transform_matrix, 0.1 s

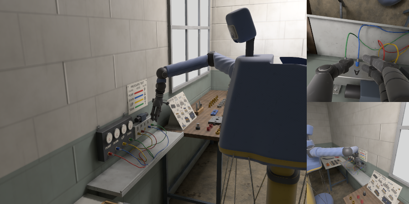R 771 -414 207, 19 -1 -98, -4 100 -2, 21, tips 0 -23 177, 15 21 178, -15 21 178. Base. Camera -99 1441 841, 42 -88 -24, -91 -42 -4
matrix: -0.980 -0.044 0.193 0.771 -0.047 0.999 -0.010 -0.414 -0.192 -0.019 -0.981 0.207; gripper: 0.021; thumb: 0.000 -0.023 0.177; index: 0.015 0.021 0.178; middle: -0.015 0.021 0.178
base: 0.000 0.000 0.000

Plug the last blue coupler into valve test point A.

matrix: -0.936 -0.049 0.347 0.735 -0.055 0.998 -0.007 -0.415 -0.346 -0.025 -0.938 0.224; gripper: 0.020; middle: -0.015 0.021 0.179
base: 0.000 0.000 0.001
